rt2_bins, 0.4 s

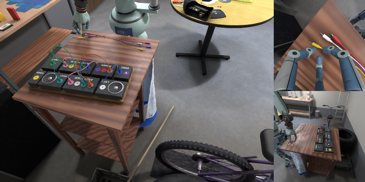R 320 -177 916, 6 -26 -96, -20 94 -27, 21, tips 0 -19 146, 16 9 147, -16 9 147. Base. Camera 1146 456 1478, -60 -21 -77, -27 96 -5

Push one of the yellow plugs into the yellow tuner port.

0 130 123 124 126 127 128 217 128 128 128 128 128 128 128 128 128 128 128 128
